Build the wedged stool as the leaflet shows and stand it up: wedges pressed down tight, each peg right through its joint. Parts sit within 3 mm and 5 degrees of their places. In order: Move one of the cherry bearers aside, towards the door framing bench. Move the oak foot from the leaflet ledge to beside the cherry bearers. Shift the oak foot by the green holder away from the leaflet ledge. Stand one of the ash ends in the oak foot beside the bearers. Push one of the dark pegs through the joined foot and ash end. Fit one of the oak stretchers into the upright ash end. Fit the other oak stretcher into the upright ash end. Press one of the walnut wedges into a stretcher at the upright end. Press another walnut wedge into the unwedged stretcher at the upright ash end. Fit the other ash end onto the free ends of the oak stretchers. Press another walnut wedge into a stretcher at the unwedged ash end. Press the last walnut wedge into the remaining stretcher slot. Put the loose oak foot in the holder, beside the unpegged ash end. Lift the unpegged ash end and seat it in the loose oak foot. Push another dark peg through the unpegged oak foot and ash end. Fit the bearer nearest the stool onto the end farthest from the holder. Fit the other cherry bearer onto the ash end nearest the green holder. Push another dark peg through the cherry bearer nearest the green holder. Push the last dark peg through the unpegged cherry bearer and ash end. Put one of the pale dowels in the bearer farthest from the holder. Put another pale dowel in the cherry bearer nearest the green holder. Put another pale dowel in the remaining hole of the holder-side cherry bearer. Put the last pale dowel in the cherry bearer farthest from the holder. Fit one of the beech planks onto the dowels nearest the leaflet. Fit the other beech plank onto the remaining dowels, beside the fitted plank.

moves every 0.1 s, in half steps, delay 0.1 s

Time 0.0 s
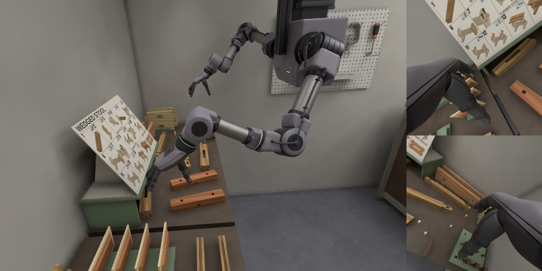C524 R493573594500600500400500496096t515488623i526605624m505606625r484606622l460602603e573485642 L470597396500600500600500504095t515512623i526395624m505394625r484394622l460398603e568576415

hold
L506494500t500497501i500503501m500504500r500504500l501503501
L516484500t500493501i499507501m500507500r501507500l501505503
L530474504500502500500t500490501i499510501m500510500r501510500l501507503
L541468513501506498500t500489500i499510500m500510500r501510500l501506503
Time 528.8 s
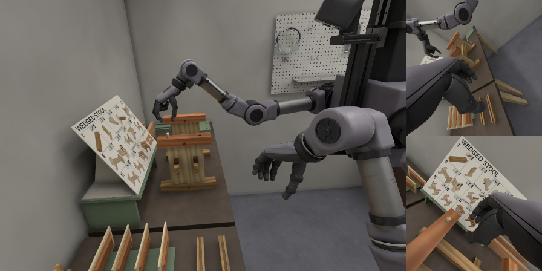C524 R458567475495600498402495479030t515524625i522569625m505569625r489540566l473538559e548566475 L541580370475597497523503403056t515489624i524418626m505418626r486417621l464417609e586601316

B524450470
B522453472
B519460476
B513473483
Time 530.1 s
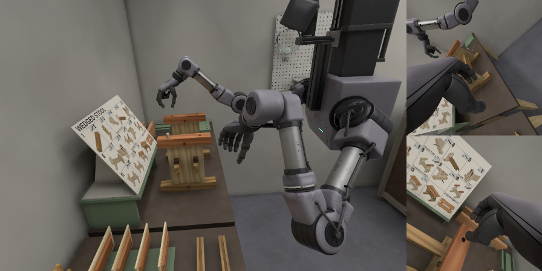C524 R453568518495600499401495489030t515524625i522569625m505569625r489540566l473538559e543566509 L525580405475597500513503401056t515489624i524418626m505418626r486417621l464417609e565601346

R499516526498506499500
R501532548497512497500
R502546569497518497500
R505552585497520497500
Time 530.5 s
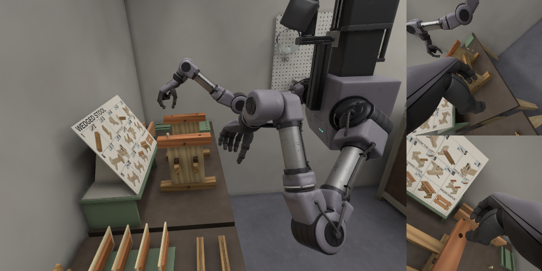C524 R453573526496600497400496495030t515524625i522569625m505569625r489540566l473538559e544571514 L524580406475597500513503401056t515489624i524418626m505418626r486417621l464417609e565601346

R508554590497522497500
R512556591498522499500
R515554588500520497500
R519552586500520497500
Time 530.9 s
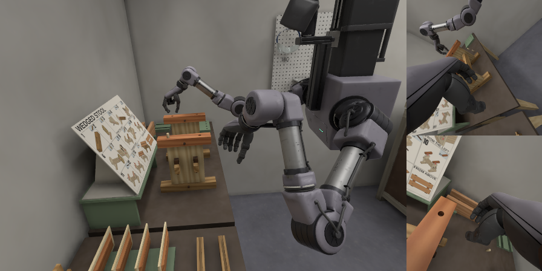C524 R455585546497600496401498512030t515524625i522569625m505569625r489540566l473538559e546578524 L525580406475597500513503401056t515489624i524418626m505418626r486417621l464417609e565601346

R522550589500522497500
R525552591501522498500
R529552590501522498500
R530556583501520498500
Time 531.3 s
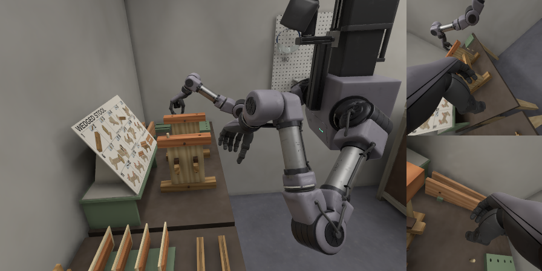C524 R460596565499600496404500528030t515524625i522569625m505569625r489540566l473538559e551585534 L525580406475597500513503401056t515489624i524418626m505418626r486417621l464417609e565601346

R531562575501518498500
R531572563503514500500
R532580553504512498500
R532582545504512498500
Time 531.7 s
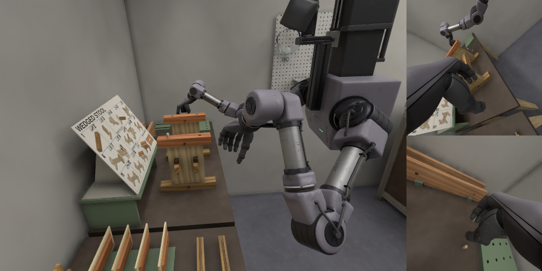C524 R467611581499600498408500540030t515524625i522569625m505569625r489540566l473538559e558595541 L525580406475597500513503401056t515489624i524418626m505418626r486417621l464417609e565601346

R531576541503512500500
R526558532503508500500
R516538518
R506516508500502500500
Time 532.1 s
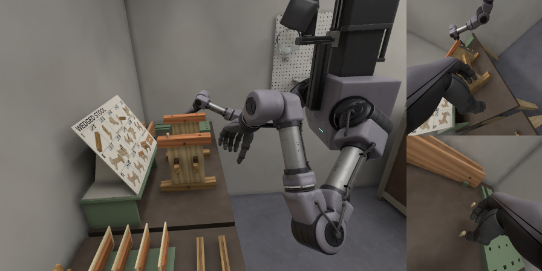C524 R473626589500600500411500546030t515524625i522569625m505569625r489540566l473538559e564602544 L525580406475597500513503401056t515489624i524418626m505418626r486417621l464417609e565601346

hold
hold
R500500500
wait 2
R500500497
hold
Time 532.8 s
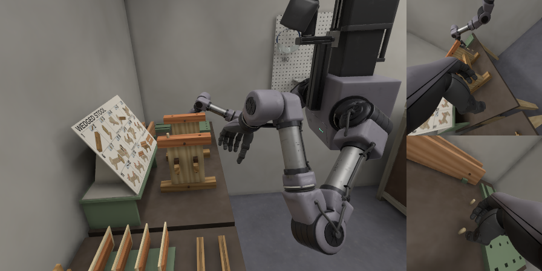C524 R474627590500600500412500547030t515524625i522569625m505569625r489540566l473538559e565603544 L525580406475597500513503401056t515489624i524418626m505418626r486417621l464417609e565601346

hold
hold
R500508500
R500518500
R500534500
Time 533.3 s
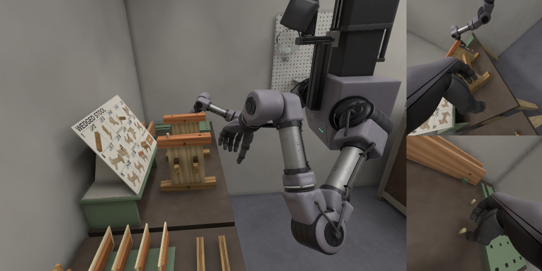C524 R474628590500600500412500547030t515524625i522569625m505569625r489540566l473538559e565603544 L525580406475597500513503401056t515489624i524418626m505418626r486417621l464417609e565601346

R499542502
R499540502503498500500
R500532500
R498524499500500500500
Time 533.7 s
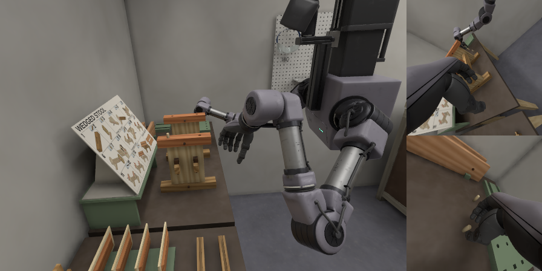C524 R474636590500600501411500546030t515524625i522569625m505569625r489540566l473538559e566606543 L525580406475597500513503401056t515489624i524418626m505418626r486417621l464417609e565601346

R498516499
hold
hold
R500500500
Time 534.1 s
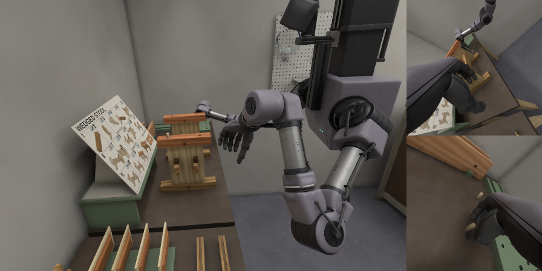C524 R474639590500600500411500546030t515524625i522569625m505569625r489540566l473538559e566606543 L525580406475597500513503401056t515489624i524418626m505418626r486417621l464417609e565601346

hold
Rt500502500i500499500m500498500
Rt500505500i500496500m500495500
Rt500505500m500495500
Rt500505500i500496500m500495500
Rt500505500i500496500m500495500
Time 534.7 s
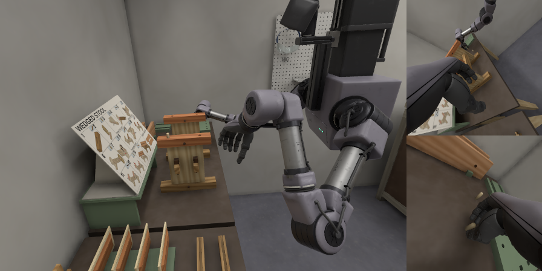C524 R474639590500600500411500546021t515529625i522566625m505565625r489540566l473538559e566606543 L525580406475597500513503401056t515489624i524418626m505418626r486417621l464417609e565601346

Rt500505500i500496500m500495500
Rt500505500i500496500m500495500
Rt500505500i500496500m500495500
Rt500505500i500496500m500495500
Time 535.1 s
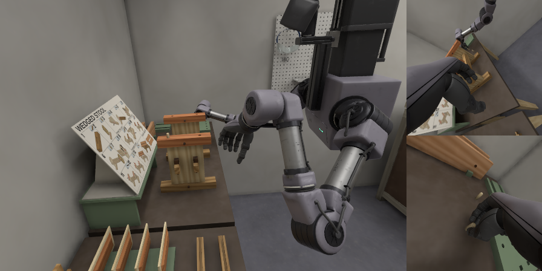C524 R474639590500600500411500546010t515535625i522561625m505558625r489540566l473538559e566606543 L525580406475597500513503401056t515489624i524418626m505418626r486417621l464417609e565601346

Rt500505500i500495500m500495500
Rt500502499i500499500m500499499
Rt500506497i500498499m500498498
Rt501511496i500497498m500496497r500500497l500500498
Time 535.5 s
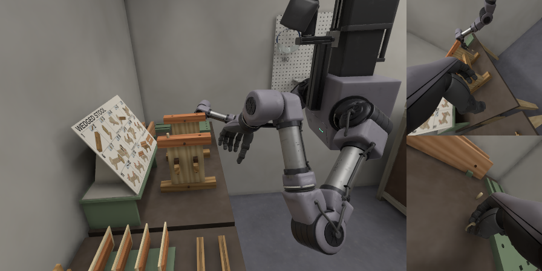C524 R474639590500600500411500546006t515536625i521559626m505556626r489540566l473538559e566606543 L525580406475597500513503401056t515489624i524418626m505418626r486417621l464417609e565601346

Rt501513496i500495498m500495498
Rt501511496r500500497l500500497
Rt501510497i499493498r500500497
Rt501509497l500500498
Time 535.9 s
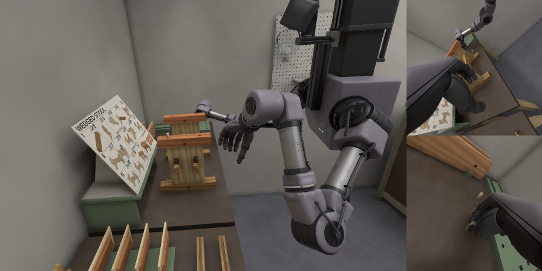C524 R474639590500600500411500546002t515540624i522560625m505554625r489540562l473538557e566606543 L525580406475597500513503401056t515489624i524418626m505418626r486417621l464417609e565601346

Rr500500497l500500498
hold
R500498500r500501497l500501498
R500492500
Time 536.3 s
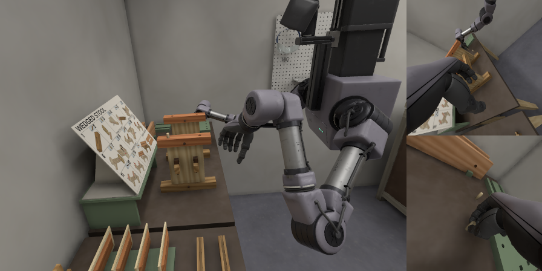C524 R474639590500600500411500546002t515539624i522559625m505554625r489541559l473538554e566606543 L525580406475597500513503401056t515489624i524418626m505418626r486417621l464417609e565601346

R500482500r500501498l500501498
R500464500
R497446497
R490436487499498502500r500501499l500501499
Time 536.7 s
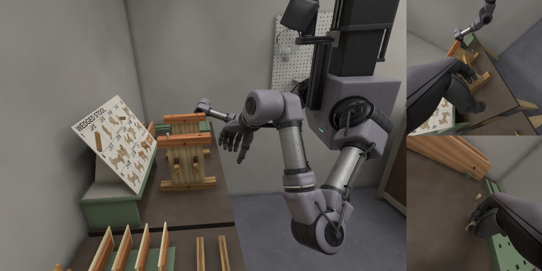C524 R474633590500600500411500546002t515539624i522559625m505554625r488542557l473539552e565604544 L525580406475597500513503401056t515489624i524418626m505418626r486417621l464417609e565601346

R483434473497494503500
R473430454497490503500
R465428442495488503500
R463424435496488505500
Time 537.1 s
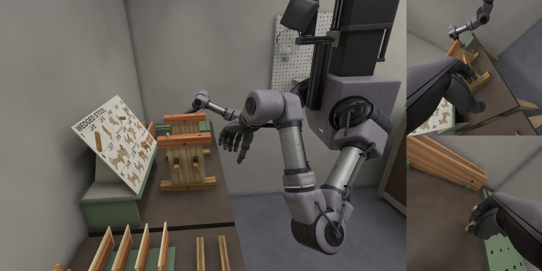C524 R469618582498600499409498541002t515539624i522559625m505554625r488543556l472540552e560598540 L525580406475597500513503401056t515489624i524418626m505418626r486417621l464417609e565601346

R466424435496488505500
R471422434496486505500
R474420434496486505500
R479420435499486504500
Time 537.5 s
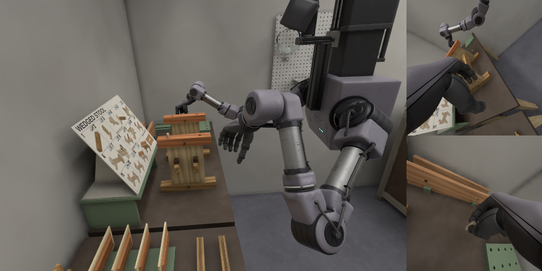C524 R462601567494600495405496532002t515539624i522559625m505554625r488543556l472540551e553590533 L525580406475597500513503401056t515489624i524418626m505418626r486417621l464417609e564601346

R481418435499486504500
R484418435499486504500
R489420436499486504500
R492426431499484504500
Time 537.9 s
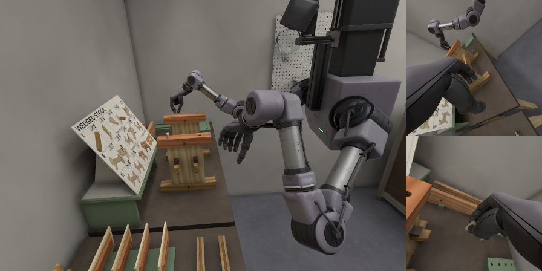C524 R458583553491599494403493522002t515539624i522559625m505554625r488543556l472540551e547580526 L525580406475597500513503401056t515489624i524418626m505418626r486417621l464417609e564601346

R495432422502482504500
R498448415503480503500
R500460406503478503500
R501484418504482501500i499492497m500498499l500501499
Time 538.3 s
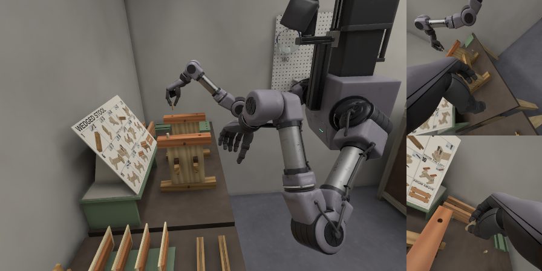C524 R457570535489599494401490508002t515539624i522559625m505554625r488543556l472540551e545575517 L525580406475597500513503401056t515489624i524418626m505418626r486417621l464417609e564601346

R502502432503484500500
R501518459500490500500
R501522480500496500500
R501514496500498500500
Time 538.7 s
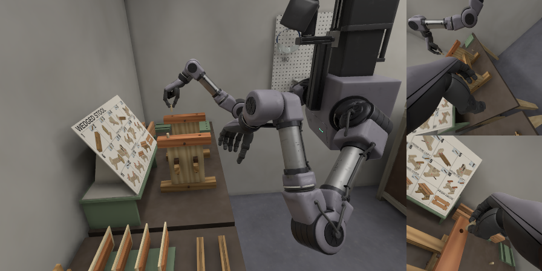C524 R457571523489599495401489498002t515539624i522559625m505554625r488543556l472541551e545578511 L525580406475597500513503401056t515489624i524418626m505418626r486417621l464417609e564601346

hold
hold
hold
R500502500
R500504500500498500500
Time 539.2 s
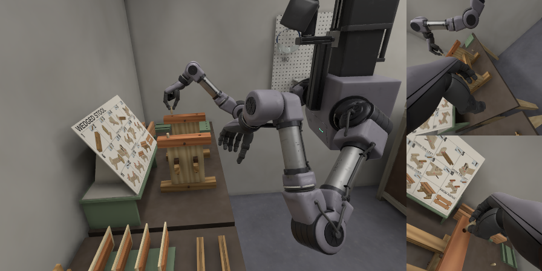C524 R457572522489599495401489497002t515539624i522559625m505554625r488543556l472541551e545578511 L525580406475597500513503401056t515489624i524418626m505418626r486417621l464417609e565601346

R500508500
R500510500501496498500
R498510499501496498500
R498510499
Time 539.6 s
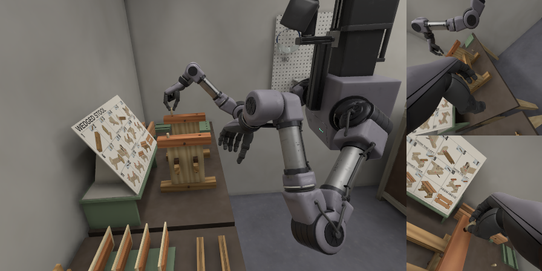C524 R457574522490599496401490495002t515539624i522559625m505554625r488543556l472541551e545579511 L525580406475597500513503401056t515489624i524418626m505418626r486417621l464417609e565601346

R500512500500498500500
R500510500
R500510500
R500510500
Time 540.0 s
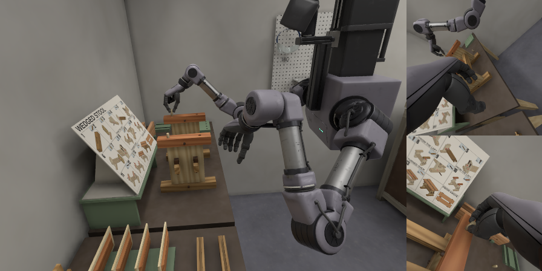C524 R457576522490599495401490494002t515539624i522559625m505554625r488543556l472541551e546581511 L525580406475597500513503401056t515489624i524418626m505418626r486417621l464417609e565601346

R500510500
R500510500
R500510500
R500510500
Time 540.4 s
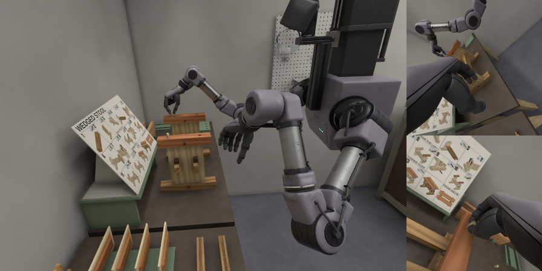C524 R457578522490599495401490494002t515539624i522559625m505554625r488543556l472541551e546582511 L525580406475597500513503401056t515489624i524418626m505418626r486417621l464417609e565601346

R500510500
R500510500
R500508500
hold
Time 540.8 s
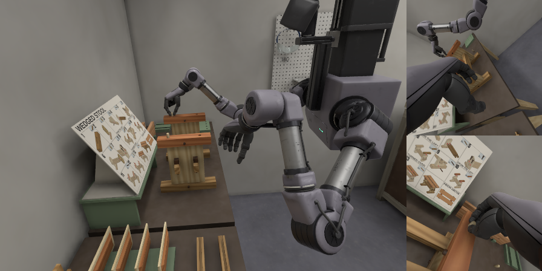C524 R457580522490599495401490494002t515539624i522559625m505554625r488543556l472541551e547584511 L525580406475597500513503401056t515489624i524418626m505418626r486417621l464417609e565601346

hold
R500500500
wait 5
Rt500504499i500496499m500499500
Rt500499500i500499500m500499500
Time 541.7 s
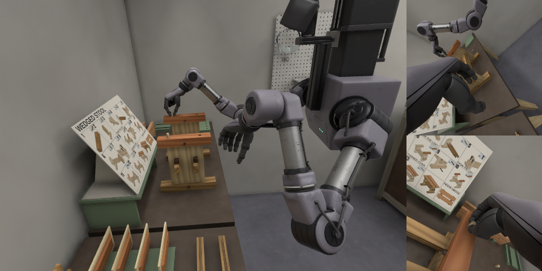C524 R457580522490599495401490494003t515539624i522559625m505554625r488543556l472541551e547583511 L525580406475597500513503401056t515489624i524418626m505418626r486417621l464417609e565601346

Ri500501500m500501500
hold
Rt500499500i500501500m500502500
Ri500501500m500502500
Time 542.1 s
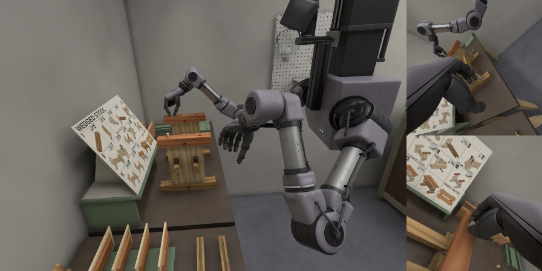C524 R457580522490599495401490494006t515538624i522561626m505555625r488543556l472541551e547583511 L525580406475597500513503401056t515489624i524418626m505418626r486417621l464417609e565601346

Rt500494500i500505500m500506500
Rt500490500i501508499m500510500r500498505l500498504
Rt500488500i501505500m500508500r500499505l501497505
Rt499490500i500501500r500500506l501498506
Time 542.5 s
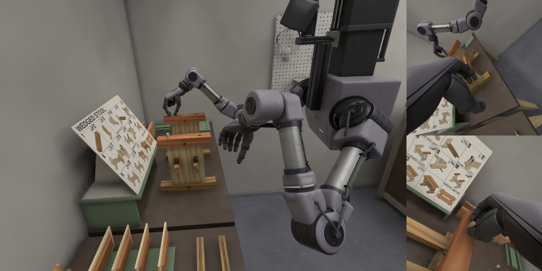C524 R457580522490599495401490494021t516530624i522568625m505564625r488541560l473539554e547583511 L525580406475597500513503401056t515489624i524418626m505418626r486417621l464417609e565601346

Rt499492500i500498500r500499505l500499505
Rr500499504
Rt499497501r500499503l500500502
Ri500499500
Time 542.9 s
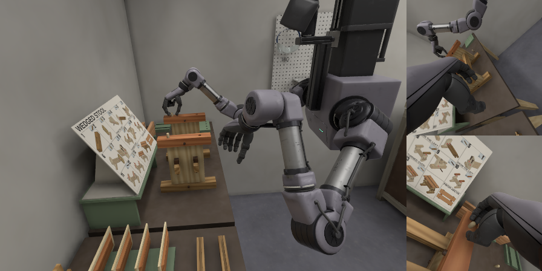C524 R457580522490599495401490494026t515525624i522566625m505566625r489540565l473538559e547583511 L524580406475597500513503401056t515489624i524418626m505418626r486417621l464417609e565601346

Rt500499501
Rt500500501
hold
R501498498t500496500i500504500m500504500
R503488500t500495500
R504470501t500497500
R505452504t500501500
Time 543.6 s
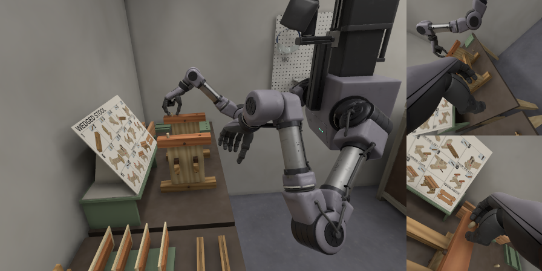C524 R457578522490599495401490494032t515522624i522569625m505569625r489540566l473538559e546581511 L525580406475597500513503401056t515489624i524418626m505418626r486417621l464417609e565601346

R505450504
R504460501t500502500
R504476501
R502490501
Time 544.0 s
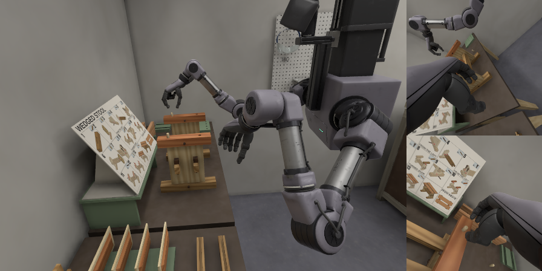C524 R458568523490599495401490494031t515524624i522569625m505570625r489540566l473538559e545576512 L525580406475597500513503401056t515489624i524418626m505418626r486417621l464417609e565601346

hold
hold
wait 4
B497498502
B489492507
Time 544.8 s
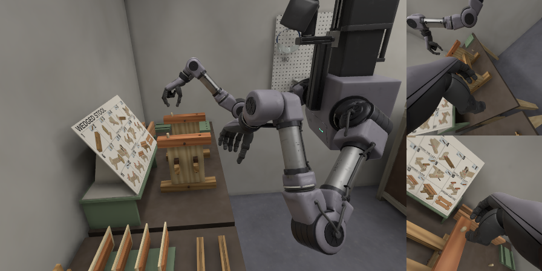C524 R459568523490599495401490494030t515524625i522569625m505570625r489540566l473538559e545576512 L525580405475597500513503401056t515489624i524418626m505418626r486417621l464417609e565601346

R502502501 B478484515
B467475523
B459469528
B454466531
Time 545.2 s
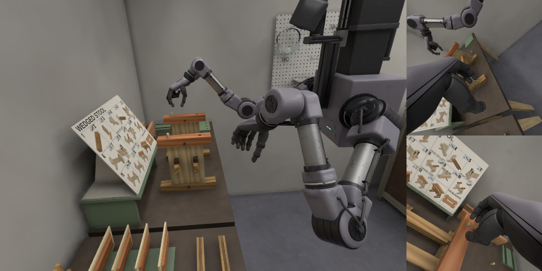C524 R469568520490599495401490487030t515524625i522569625m505570625r489540566l473538559e555575515 L542580407475597498520503402056t515489624i524418626m505418626r486417621l464417609e586601351

B454466531
B455466530
B461470527
B470477521
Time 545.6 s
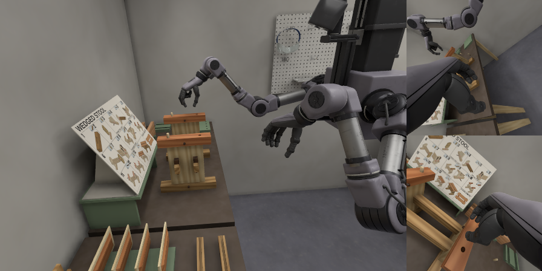C524 R484568518491599494403490478030t515524625i522569625m505570625r489540566l473538559e571575520 L568580413475597496528503404056t515489624i524418626m505418626r486417621l464417609e616601360

B480486514
B491494506
hold
hold
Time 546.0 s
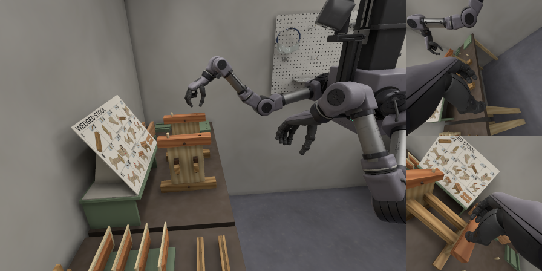C524 R488568517491599494404490476030t515524625i522569625m505570625r489540566l473538559e575576522 L575580414475597495531503405056t515489624i524418626m505418626r486417621l464417609e625601363

hold
hold
hold
hold
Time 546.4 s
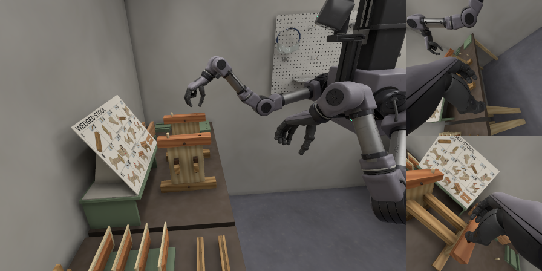C524 R488568517491599494404490476030t515524625i522569625m505570625r489540566l473538559e575576522 L574580414475597495531503405056t515489624i524418626m505418626r486417621l464417609e624601363

R501504514501498498500
R503512531503494497500
R505520556503490497500
R510526581504486495500
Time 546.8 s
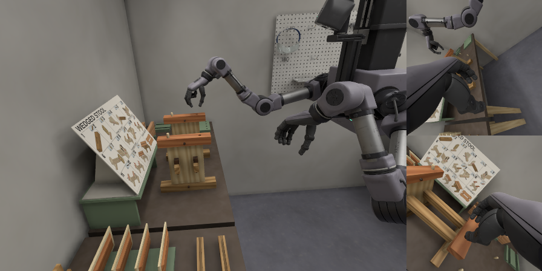C524 R489570524493600495404492472030t515524625i522569625m505570625r489540566l473538559e574577527 L574580414475597495531503405056t515489624i524418626m505418626r486417621l464417609e624601363

R517528595505482494500
R519528599507480495500
R520530598507480495500
R521534588507482495500
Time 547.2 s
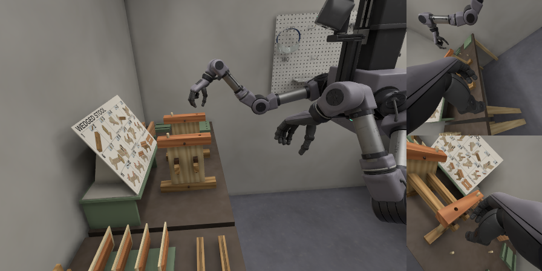C524 R493577545497600499409497458030t515524625i522569625m505570625r489540566l473538559e575580544 L574580414475597496531503405056t515489624i524418626m505418626r486417621l464417609e625601363

R510552563503486497500
R496574536501488498500
R487592515501492498500
R483600504498496499500
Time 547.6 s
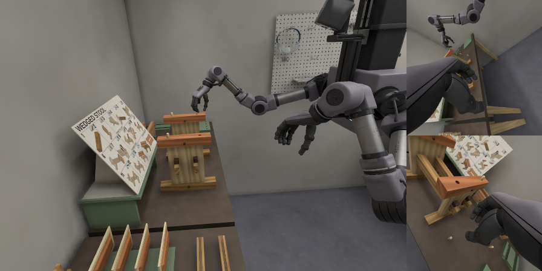C524 R493592555499600501414500450030t515524625i522569625m505570625r489540566l473538559e578586551 L574580414475597495531503405056t515489624i524418626m505418626r486417621l464417609e625601363

R486608501498496499500
R489608501500496500500
R493606499
R496598502500498500500
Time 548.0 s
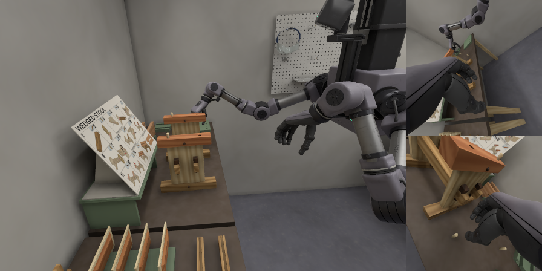C524 R490615555500600500415500447030t515524625i522569625m505570625r489540566l473538559e582595552 L574580414475597495531503405056t515489624i524418626m505418626r486417621l464417609e624601363

R500572503
R500544503
R500522500
hold
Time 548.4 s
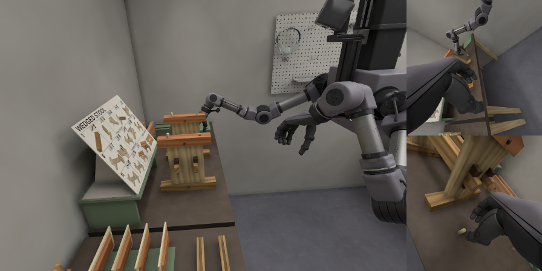C524 R490627556500600500415500447030t515524625i522569625m505570625r489540566l473538559e585599552 L574580414475597495531503405056t515489624i524418626m505418626r486417621l464417609e624601363

R500500500
hold
R500502500500498500500
R500508500500494500500
R499516502500492500500
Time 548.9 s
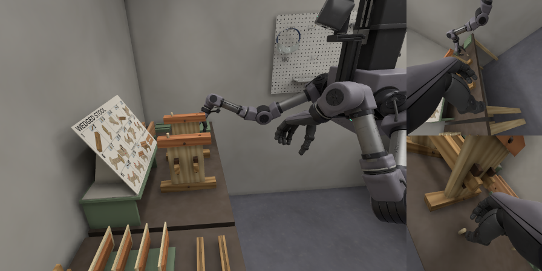C524 R490627555500600500416500446030t515524625i522569625m505570625r489540566l473538559e585599552 L574580414475597495531503405056t515489624i524418626m505418626r486417621l464417609e624601363

R499530502500492500500
R500542500500494500500
R500542500
R500536500
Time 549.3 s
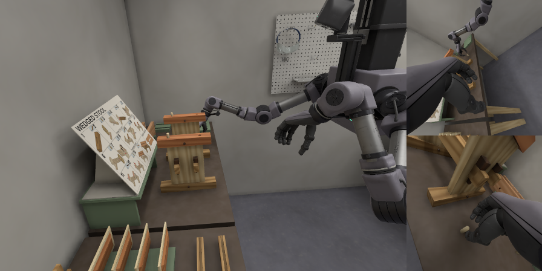C524 R490634556500600500419500441030t515524625i522569625m505570625r489540566l473538559e585599552 L574580414475597495531503405056t515489624i524418626m505418626r486417621l464417609e624601363

R500524500
R500516500
hold
hold
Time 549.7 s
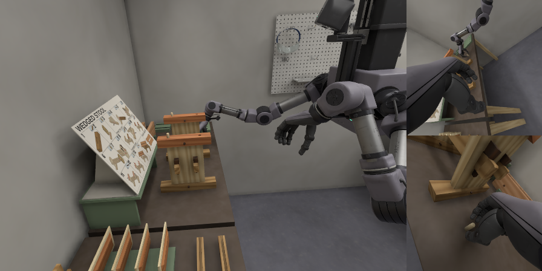C524 R490639556500600500419500441030t515524625i522569625m505570625r489540566l473538559e585600552 L574580414475597495531503405056t515489624i524418626m505418626r486417621l464417609e624601363

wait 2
Rt500502500i500499500m500499500
Rt500505500i500496500m500496500
Rt500505500
Rt500505500i500496500m500496500
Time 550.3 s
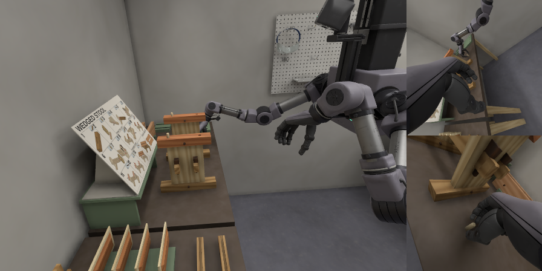C524 R490639556500600500419500441023t515528625i522566625m505566625r489540566l473538559e585600552 L574580414475597495531503405056t515489624i524418626m505418626r486417621l464417609e624601363

Rt500505500i500496500m500496500
Rt500504500i500496500m500496500
Rt500505500i500496500m500496500
Rt500505500i500496500m500496500
